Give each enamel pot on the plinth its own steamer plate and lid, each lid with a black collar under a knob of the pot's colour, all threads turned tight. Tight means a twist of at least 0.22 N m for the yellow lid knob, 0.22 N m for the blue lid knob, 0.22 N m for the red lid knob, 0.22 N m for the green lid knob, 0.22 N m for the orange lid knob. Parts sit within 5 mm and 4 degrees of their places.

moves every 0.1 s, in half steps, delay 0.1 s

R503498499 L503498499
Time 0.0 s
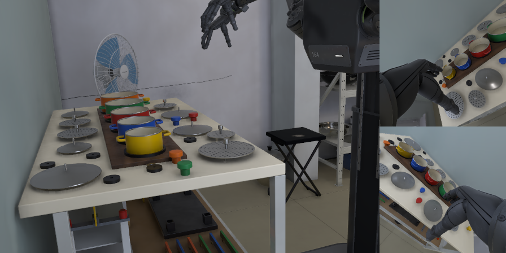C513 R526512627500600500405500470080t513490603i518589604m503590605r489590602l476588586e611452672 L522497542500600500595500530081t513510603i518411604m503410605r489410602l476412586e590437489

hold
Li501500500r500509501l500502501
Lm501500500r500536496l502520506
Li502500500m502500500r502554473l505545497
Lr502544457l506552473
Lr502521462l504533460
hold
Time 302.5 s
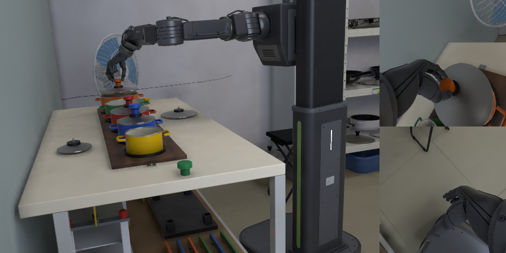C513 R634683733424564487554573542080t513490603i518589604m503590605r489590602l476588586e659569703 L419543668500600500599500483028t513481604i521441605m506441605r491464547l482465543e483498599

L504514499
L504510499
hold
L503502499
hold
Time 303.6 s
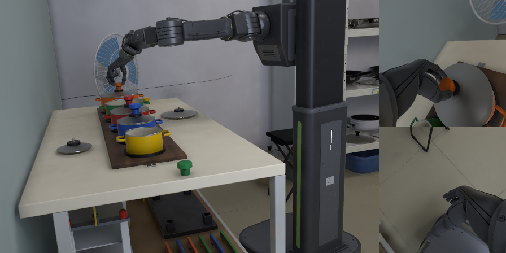C513 R634683733424564487554573542080t513490603i518589604m503590605r489590602l476588586e659569703 L419547668500600500599500483028t514481604i521441605m506441605r491464547l482465543e483498599

Lt499501500i500499500m500499500
L503496499t499501500i500499500m500498500
L503494499t500501500i500498500m500498500
L502490501t500502500i500497500m500497500
L505470504500502500500t499509500i500492500m500492500r500500501l500500502
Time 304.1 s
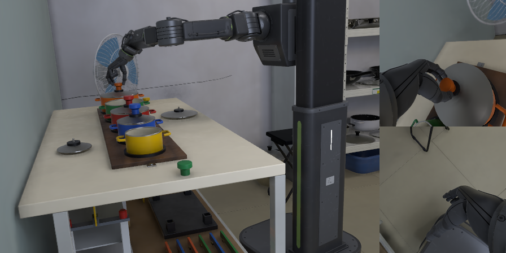C513 R634683733424564487554573542080t513490603i518589604m503590605r489590602l476588586e659569703 L419547668500600500598500481033t514484605i521439605m506438605r491464547l482465543e483498599

L510454514500506500500t499503500i499497500m500497500l500501503
L525460545500510500500t499506500i499494500m500494500r500502505
L542480578500512500500r500501503l500501504
L553510603500514500500
L557534615502514501500t500501500r500500502
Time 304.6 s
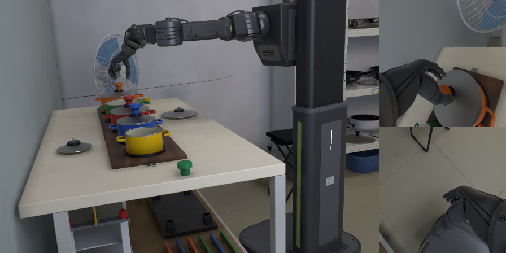C513 R634683733424564487554573542080t513490603i518589604m503590605r489590602l476588586e659569703 L423541676500600500597500475048t512491605i520431605m506431605r491466551l482467547e482498602

L559550616502516501500l501500501e482520574
L560556614502516501500l501500501e485520579
L560558614500516500500r500500502
L558558612500516500500l500500501
L557558605500514500500r500500502
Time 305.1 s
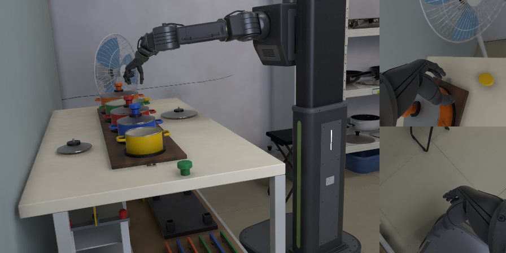C513 R634683733424564487554573542080t513490603i518589604m503590605r489590602l476588586e659569703 L435552700500600500594500465049t512492605i520430605m506430605r491466554l482467549e478502617

L548554593502512501500
L538550568502510501500
L523544542
L512530519
L506520506
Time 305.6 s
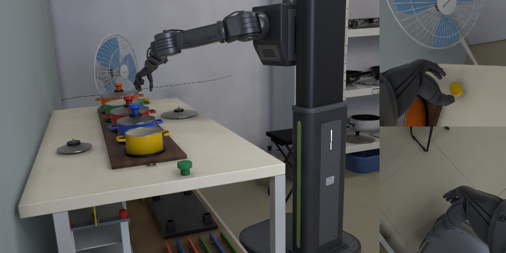C513 R634683733424564487554573542080t513490603i518589604m503590605r489590602l476588586e659569703 L442563716500600500591500458049t513492605i520430605m506430605r491466555l482467549e478508632

hold
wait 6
L501498498
hold
hold
L501512496
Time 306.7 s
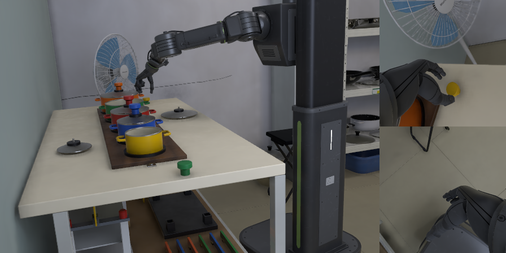C513 R634683733424563487554573542080t513490603i518589604m503590605r489590602l476588586e659569703 L443565717500600500591500458049t513492605i520430605m506430605r491466555l482467549e479509633

L499526496
L499534496
L501534498
L503526499500500500500
L503520499t500497500i500503500m499503500l501501501
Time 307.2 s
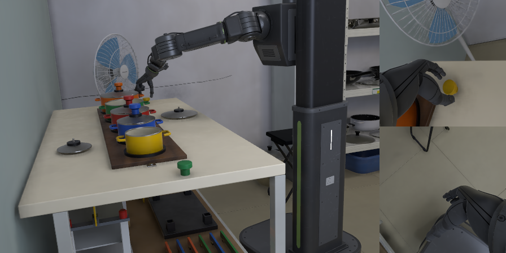C513 R634683733424564487554573542080t513490603i518589604m503590605r489590602l476588586e659569703 L442571717500600500591500458049t513492605i520430605m506430605r491466555l482467549e479512633

L503512499t500492500i500509500m499508500
L503506499t500488500i500512500m500512500
L503502499t500498500i500502500m500502500
Lt501492499i499503500m500503500r500500499l500500499
Lt501484497i499507499m500506498r500500497l500500498
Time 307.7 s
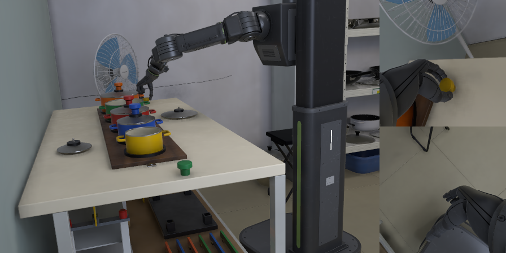C513 R634683733424563487554573542080t513490603i518589604m503590605r489590602l476588586e659569703 L442573716500600500591500458034t512484605i520438605m505438605r491466555l482468550e479513633

Lt502475492i498513497m500513496
Lt502477493i499513497l501500498
Lt502476492i498515496m499513496r500500498l501500498
Lr500500498
Lr500500498l500500498
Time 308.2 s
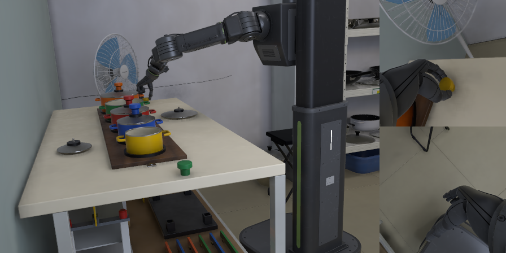C513 R634683733424563487554573542080t513490603i518589604m503590605r489590602l476588586e659569703 L442573716500600500591500458028t513480604i520440605m505440605r492466552l483467547e479513633

Lr500500498l500500498
hold
L501488498t502477492i499513496m500511496r500500498l500499498
L499468497500498500500
L494442487500494500500t502478493i499513497r500499498
L487420472500490500500e492464476
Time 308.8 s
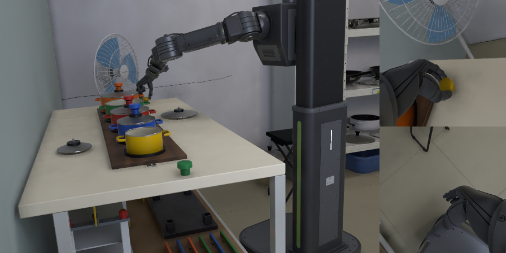C513 R634683733424564487554573542080t513490603i518589604m503590605r489590602l476588586e659569703 L442570716500600500591500458028t512480604i520440605m505440605r492466549l482467544e479511633

L476410453500488500500t502476492l500499499
L465408437500486500500
L457412423498486499500t502477493r500499499
L453416418498486499500
L451418415500486500500
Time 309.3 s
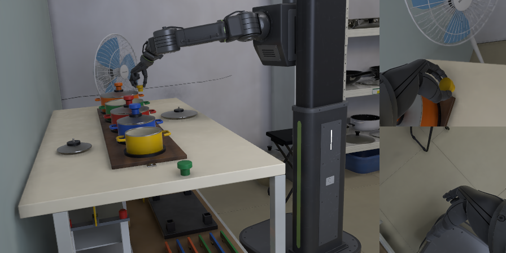C513 R634683733424563487554573542080t513490603i518589604m503590605r489590602l476588586e660569703 L437554707500600500594500466028t512480604i520440605m505440605r492465547l482466543e478505625

L453422416500486500500t502479494i498512497m500510497r499499500l500499500
L456424421500486500500
L459432429498488499500
L466442439500490500500
L474454453
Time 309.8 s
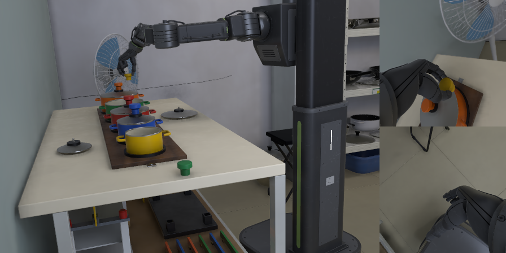C513 R634683733424563487554573542080t513490603i518589604m503590605r489590602l476588586e660569703 L427539690500600500597500475028t512481604i519440605m505440605r491464547l481465543e479499614

L484468467
hold
hold
L501496498
hold
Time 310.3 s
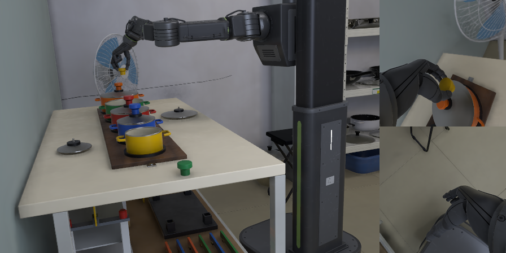C513 R634683733424564487554573542080t513490603i518589604m503590605r489590602l476588586e660569703 L423533684500600500597500478028t512481604i519440605m505440605r491464547l481465543e479498610

hold
hold
B495504504
B486511510
B475519518
B466526524
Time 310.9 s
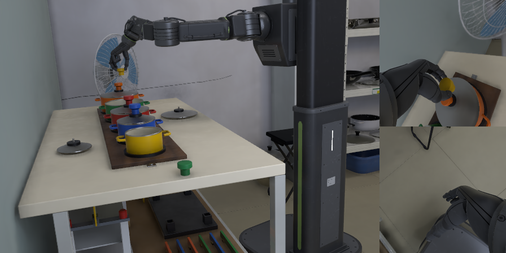C513 R631684729424563485553573543080t513490603i518589604m503590605r489590602l476588586e658569701 L421532677500600499598500480028t512481604i519440605m505440605r491464547l481465543e479498605

B459531530
B454535533
B451537536
B449538537
B450537536
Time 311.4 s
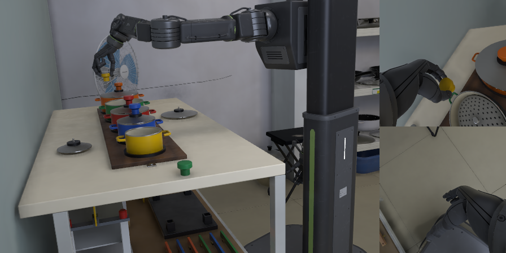C513 R617683701427564476547573549080t513490603i518589604m503590605r489590602l476588586e648569678 L415533622500600500600500492028t512481604i519440605m505440605r491464547l481465543e481498563

B453535534
B459531530
B466526525
B475519518
B485512511
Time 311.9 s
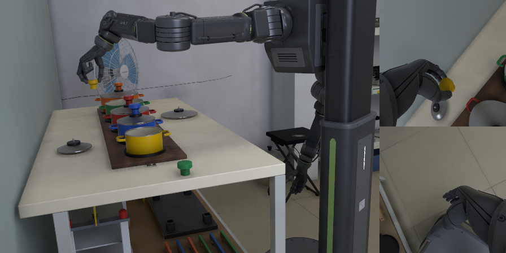C513 R608683673430564468541573555080t513490603i518589604m503590605r489590602l476588586e640569652 L416532571500600501600500503028t512481604i519440605m505440605r491464547l481465543e488498518

hold
hold
hold
hold
hold
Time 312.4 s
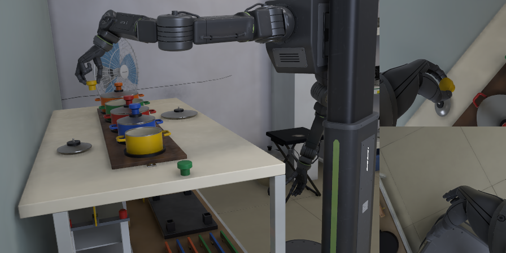C513 R607683670430563467541573555080t513490603i518589604m503590605r489590602l476588586e639569648 L416533568500600500600500504028t512481604i519440605m505440605r491464547l481465543e490498511

hold
hold
hold
hold
hold
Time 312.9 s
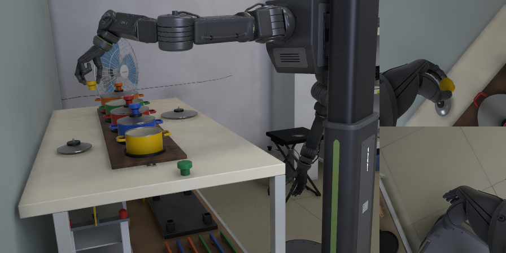C513 R607683670430564467541573555080t513490603i518589604m503590605r489590602l476588586e640569648 L416533567500600500600500504028t512481604i519440605m505440605r491464547l481465543e490498511

hold
L500490489500492500500
L497486478499482502500
L492498461499470502500
L489518447499464502500
L486538438500460500500
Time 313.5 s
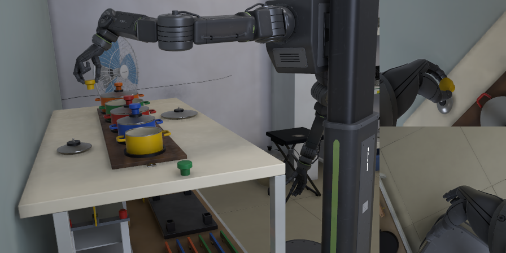C513 R607683670430564467541573555080t513490603i518589604m503590605r489590602l476588586e640569648 L415531564500600500599500512028t512481604i519440605m505440605r491464547l481465543e490498511

L485546435500458500500
L486550436500456500500
L486550436500456500500
L486550436500456500500
L486550436499458502500
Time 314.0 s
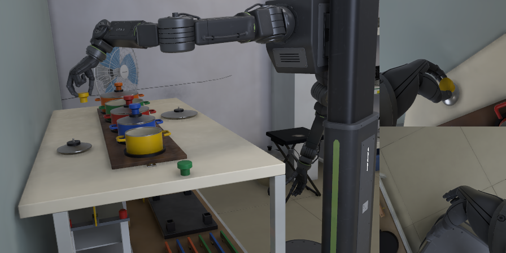C513 R607683670430564467541573555080t513490603i518589604m503590605r489590602l476588586e640569648 L412541551500600500591500542028t512481604i519440605m505440605r491464547l481465543e491499510

L486552436497458501500
L486552438497458501500
L487552440500458500500
L489552445500460500500
L492548457500470500500
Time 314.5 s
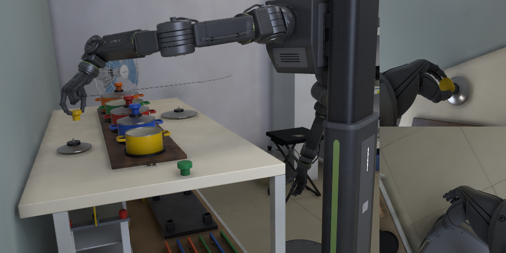C513 R607683670430564467541573555080t513490603i518589604m503590605r489590602l476588586e640569648 L408552538500600500574500567028t512481604i519440605m505440605r491464547l481465543e490502512

L497542471499482502500
L501530485
L502516494
hold
hold
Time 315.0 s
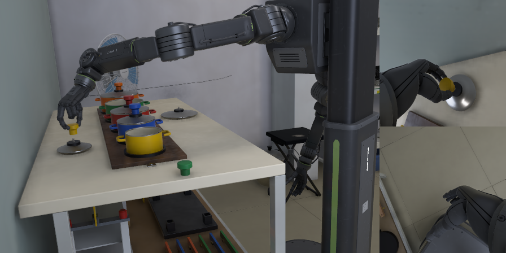C513 R607683670430564467541573555080t513490603i518589604m503590605r489590602l476588586e640569648 L407561532500600500564500577028t512481604i519440605m505440605r491464547l481465543e489505514

L502500501
hold
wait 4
L504496501
hold
hold
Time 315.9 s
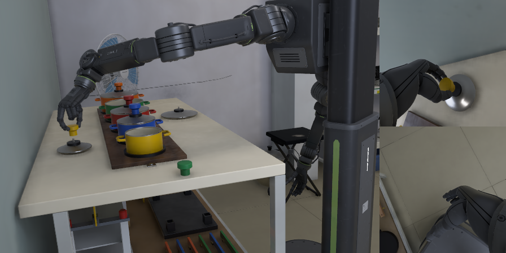C513 R607683670430564467541573555080t513490603i518589604m503590605r489590602l476588586e640569648 L407561532500600500564500577028t512481604i519440605m505440605r491464547l481465543e489505514

hold
L503502497
L502506494
hold
L501502498501500498500
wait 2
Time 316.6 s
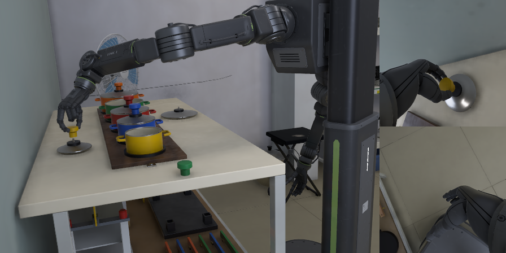C513 R607683670430564467541573555080t513490603i518589604m503590605r489590602l476588586e640569648 L407562531500600500564500577028t512481604i519440605m505440605r491464547l481465543e489505514

hold
hold
L504498499499500502500
L504502499
L504506499497500501500
L502508501
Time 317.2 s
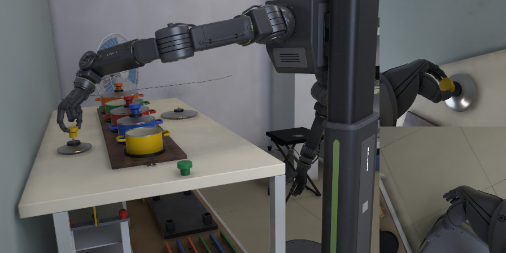C513 R607683670430564467541573555080t513490603i518589604m503590605r489590602l476588586e640569648 L407563531500600500564500577028t512481604i519440605m505440605r491464547l481465543e489505514

L502510501
L502510501
L504510499
hold
hold
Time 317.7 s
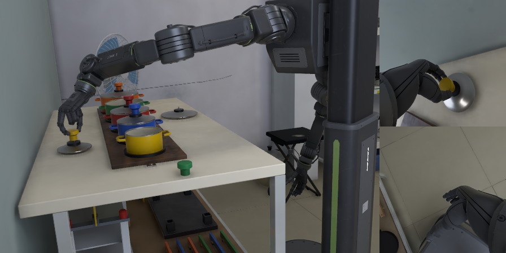C513 R607683670430564467541573555080t513490603i518589604m503590605r489590602l476588586e640569648 L406565531500600499564501577028t512481604i519440605m505440605r491464547l481465543e489506515

hold
L502496501
hold
L502496501500504500500
L503498499502524501500
L503500499502550501500
L503502499502578501500
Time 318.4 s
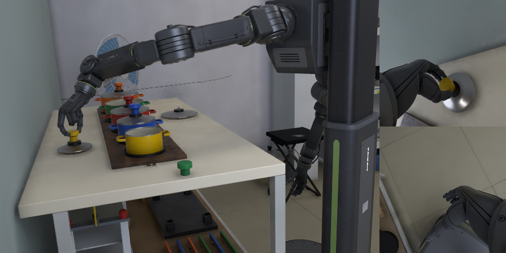C513 R607683670430564467541573555080t513490603i518589604m503590605r489590602l476588586e640569648 L406566531500600500569500572028t512481604i519440605m505440605r491464547l481465543e490506512

L503504499502600501500
L502504501500612500500
L502506501500616500500
L502508501500616500500t501477493i499513496
L502508501500614500500
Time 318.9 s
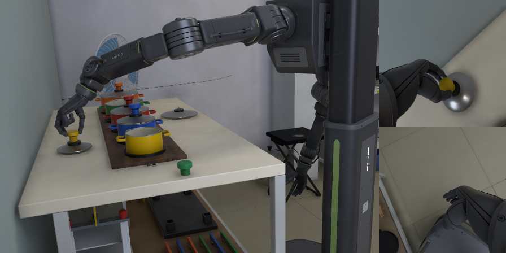C513 R607683670430563467540573555080t513490603i518589604m503590605r489590602l476588586e639569648 L407566531501600500600499508028t513481604i519440605m505440605r491464547l481465543e496502502

L501508498502612501500t501476492i499514496m500511496
L498506499501612503500
L500504500503604503500
L500502500503592503500t502479494i499512497m500509497e466530560
L502500501503568503500t500491498i499505499m500504499
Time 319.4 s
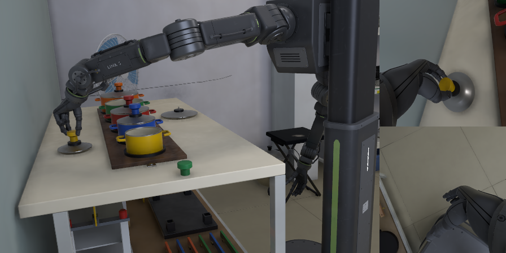C513 R607683670430563467540573555080t513490603i518589604m503590605r489590602l476588586e639569648 L407566531501600499581499441028t512481604i520440605m505441604r491464547l481465543e494504505

L503496499501540503500t499500500i500499500m500499500
L503496499500500500500t499501500
L503496499500462500500t499501500i500498500m500498500
L503496499498426499500t500501500i500498500m500498500
L504496501500404500500t500504500i500495500m500495500
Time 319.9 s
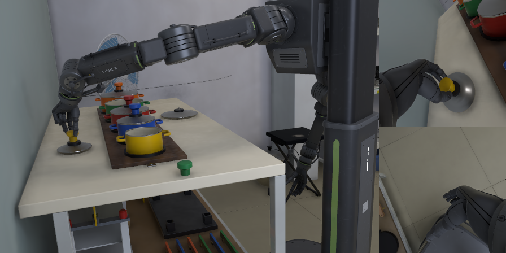C513 R607683670430564467541573555080t513490603i518589604m503590605r489590602l476588586e640569649 L406566531500600499570500429032t512483604i520438605m505438605r491464547l481465543e493504506

L503496503502394501500t501505500i500495500m500495500r500500503l500500501
L502496505503390503500r500502505l501502503
L499496502503386503500i500499500m501499500r500501503l501502505
L498494499501380504500r500501505
L499494497501376504500r500501504
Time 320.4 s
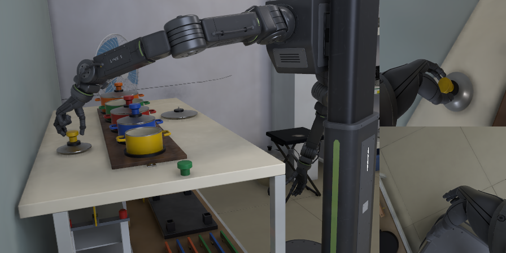C513 R607683670430564467541573555080t513490603i518589604m503590605r489590602l476588586e640569649 L407566531502600500599498489042t513488604i520433605m505433605r491465551l482466546e496501502

L499494497499374504500
L501494498499378504500t500495500i500505500m500504500l500501502
L503496499497390501500i500510500m500509500e462520578
L506498500497416501500t500495500i500505500m500504500
L506496500498448499500t500496500i500504500m500504500
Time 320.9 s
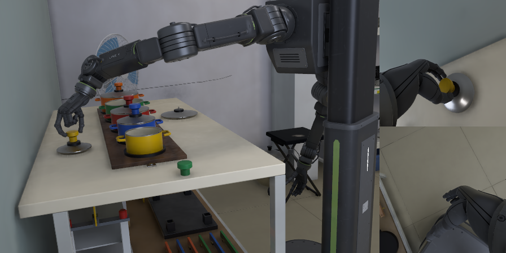C513 R607683670430564467541573555080t513490603i518589604m503590605r489590602l476588586e640569648 L406566531499600501569499573033t513484604i520440605m505439605r491466555l482468550e489506515

L506496500498476499500i499500500m500501500
L505498498t501488497i499505499m500506498r500500499l501499499
Lt502479494i499510497m499510496r500500497l501500498
Lt502476493i499512497m499512496
Lt502477493i499513497m499513496l501500498
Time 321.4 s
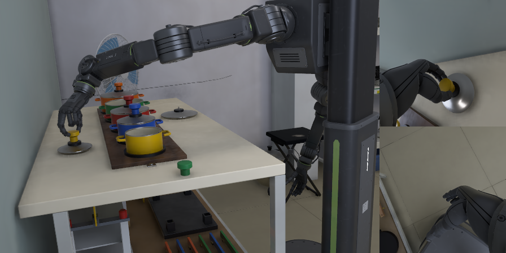C513 R607683670430564467541573555080t513490603i518589604m503590605r489590602l476588586e639569648 L406566531500600500557500582029t513482604i520441605m505440605r491466554l482467549e488506517

L502498501500502500500r500500498l501500498
L502498501500522500500t502477493r500500498
L502500501498548499500r500500498l500500498
L502502501498578499500
L503504499500598500500t501476493r500500498l500500498
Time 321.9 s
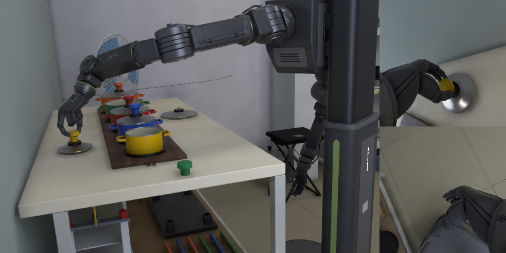C513 R607683670430563467541573555080t513490603i518589604m503590605r489590602l476588586e639569648 L406566531500600500569500573027t514482604i520442605m504441605r491467551l482467546e489506515

L502506501501610498500
L502508501501616498500
L502510501501618498500t500476493i498511497r500499498l500499499
L502510501502618501500
L503510499502616501500
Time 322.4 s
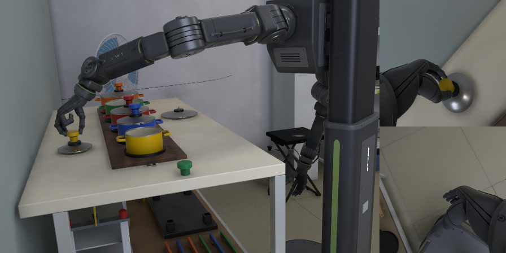C513 R607683670430563467540573555080t513490603i518589604m503590605r489590602l476588586e639568648 L407566531502600499600498502027t513481604i520442605m504441605r492466548l482467544e495502503

L502508501501612503500
L502506501501604503500
L502506501503592503500t501480495i499510498m501511497r500499500l500499500
L502502501504568501500t500491498i500504499m500504499
L504498499502540501500t499500500i500499500m500499500r500501500l500501500
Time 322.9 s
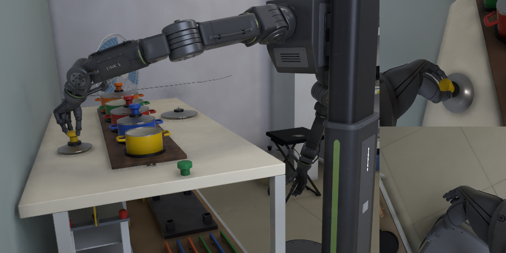C513 R607683670430563467540573555080t513490603i518589604m503590605r489590602l476588586e639569648 L407566531500600499575499434028t512482604i520442605m505441605r492465548l482466543e494504505

L503498499500500500500t500501500i500498500r500501500l500501500
L503498497500464500500t500501500i500498500m500498500
L501498496500430500500t500501500i500498500m500498500
L501498496500406500500t500504500i500495500m500495500
L502496501501394503500i500495500m500494500r500500502l501500501
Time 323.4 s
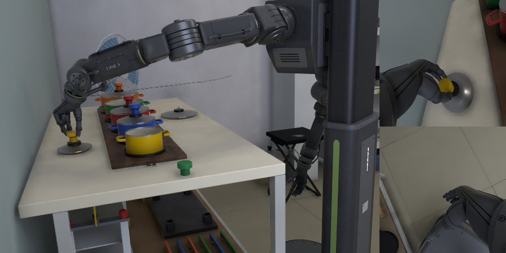C513 R607683670430564467541573555080t513490603i518589604m503590605r489590602l476588586e639569648 L407566530501600499584498445033t512484604i520439605m504438605r492466548l481467543e495504504

L501496503501386503500i500496500m500496500r500499504l501501504
L499494502501382504500i500498500m501499500r500500504l500500503
L498494499500380506500l500500503
L497494497498378506500t501500500i500499500r500500502e471514545
L499494496498378506500t501498500i500501500r500500504l501500503
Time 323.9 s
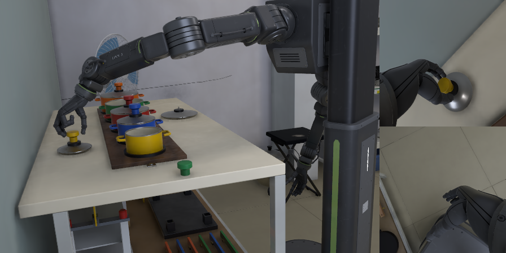C513 R607683670430564467541573555080t513490603i518589604m503590605r489590602l476588586e639569648 L407566531502600500597498523042t512488604i520434605m505433605r492466552l482467547e496502503

L501494498497388503500t501495500i500505500m500506500r500500503
L504494499497402501500t500495500m500504500
L506496500498430499500t500495500i500504500m500504500l500500501
L506498500498460499500t500496500i500504500m500504500
Lt500496500i500504500
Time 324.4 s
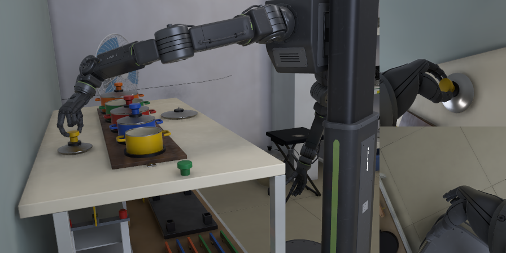C513 R607683670430564467541573555080t513490603i518589604m503590605r489590602l476588586e639569648 L407566531500600500560500580032t513483604i520439605m505438605r492466555l482467550e489506515

L504498499t500498500i499500500m500501500
Lt501488497i499504499m500504498r500500499l500500499
Lt502478494i499508498m499508497r500500497l500500498
Lt502475492i499511497m499511496l501500498
Lt502477493l501500498
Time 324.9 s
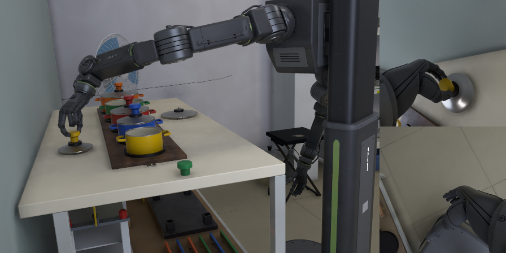C513 R607683670430564467541573555080t513490603i518589604m503590605r489590602l476588586e639569648 L407566530500600500557500582028t513480604i520440605m505439605r492466554l482467549e488506517

L502500501500518500500t502477492i499513497m500513496r500500498l501500498
L502500501502542501500r500500498
L503502499502572501500r500500498l500500498
L503504499500594500500
L503506499500608500500r500500498l500500498
